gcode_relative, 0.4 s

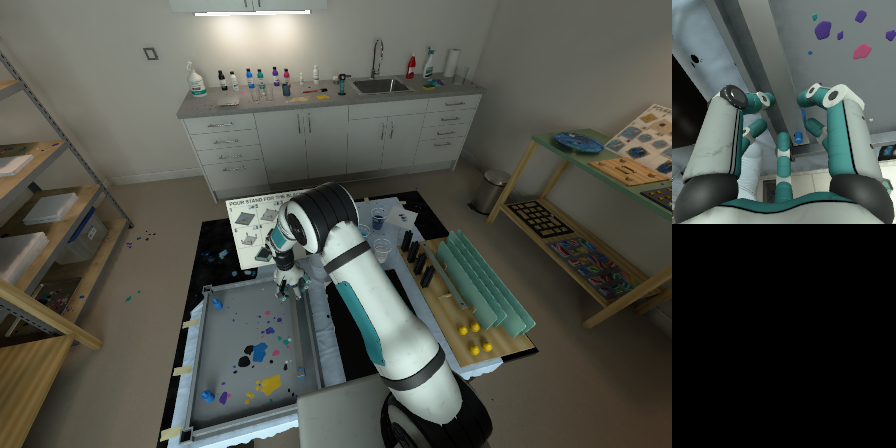R 564 204 59, -8 -7 -99, 95 30 -9, 50, tips 0 -31 146, 35 -8 146, 23 27 146, -19 26 147, -30 -10 146. Base. Camera 23 170 914, 70 -16 -70, -23 -97 0

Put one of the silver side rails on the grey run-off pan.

G91 G1 X-0.7 Y-0.1 Z7.1 A0.0 B0.0 C0.0 S60.8
M100 (thumb) 0.0 -3.5 1.4
M100 (index) 0.5 -1.1 -0.1
M100 (middle) -1.6 1.2 0.0
M100 (ring) 0.4 0.0 -0.4
M100 (little) -1.1 -0.5 -0.1
